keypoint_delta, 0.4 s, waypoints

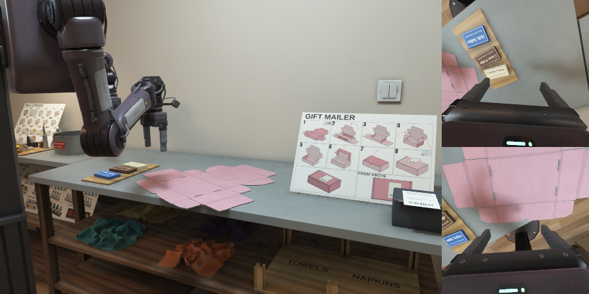R -237 213 1152, 0 100 0, 62 0 -79, 110. L -496 172 1511, 8 100 -2, -52 6 85, 110. Base. Camera 378, 0 19 98, 100 2 0

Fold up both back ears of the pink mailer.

R501500500499500500499500500 L495534494548505500503488480 B500500500
